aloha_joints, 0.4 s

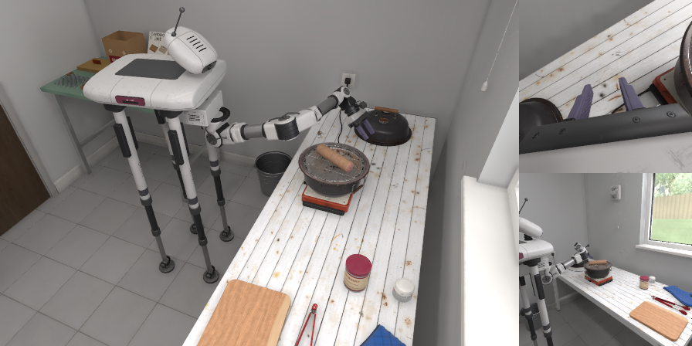R joints 16 108 -92 79 -118 89 90, 917 181 188, 65 -29 -70, -44 -90 -3, 46. Torso joints 455. Base. Camera 847 -1322 1118, -23 75 -62, 96 27 -4
[0.277, 1.883, -1.608, 1.384, -2.055, 1.552, 1.569, 0.42, 0.455, 0.000, 0.000, 0.000]

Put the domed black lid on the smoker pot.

[0.275, 1.881, -1.609, 1.381, -2.056, 1.551, 1.567, 0.42, 0.455, 0.030, 0.017, 0.062]
